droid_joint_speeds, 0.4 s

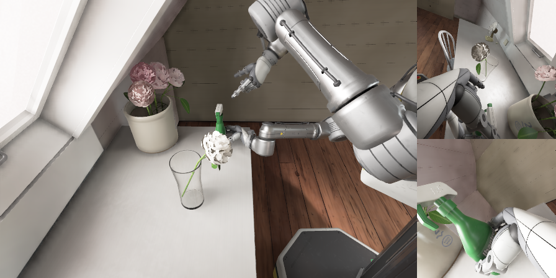R joints 30 12 -46 91 140 59 -28, 706 50 58, 76 60 -24, 62 -79 0, 77, tips 11 7 134, 25 103 137, 7 98 136, -11 98 131. L joints 122 15 -115 71 -78 101 40, 639 25 340, 74 35 -57, 59 -75 31, 73, tips 9 10 133, 16 -112 134, 7 -47 80, -11 -44 71. Torso joints 689. Camera 101 659 755, 58 -50 -64, -70 -72 -7

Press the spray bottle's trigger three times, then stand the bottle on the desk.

[0.00, 0.00, 0.00, -0.01, 0.00, -0.01, 0.01, 0.24, 0.011, -0.072, 0.008, -0.001, 0.007, -0.001, 0.001, 0.028, 0.003, 0.000, 0.009, 0.000, 0.00, 0.00, 0.00, 0.00, 0.00, 0.00, 0.00, 0.30, 0.000, 0.000, 0.000, 0.000, 0.000, 0.000, 0.000, 0.000, 0.000, 0.000, 0.000, 0.000, 0.000]
